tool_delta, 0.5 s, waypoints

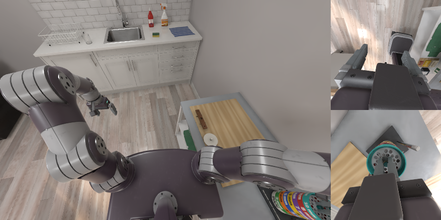R 639 591 -85, 20 98 -7, -32 0 -95, 14. L -358 570 357, 0 100 0, 100 0 6, 94. Base. Camera 802, 0 83 55, 100 0 0

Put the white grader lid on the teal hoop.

R502500492500500499510 L500500500500500500500 B500500500
